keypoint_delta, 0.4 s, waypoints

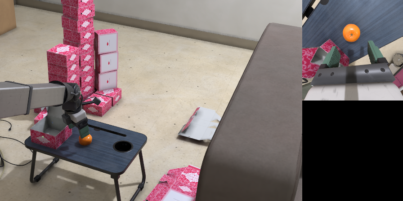R -241 940 1392, 15 98 13, 66 0 -75, 75. Camera 1273, 3 49 87, 100 -5 0

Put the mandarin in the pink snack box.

R509509503495499501504499510
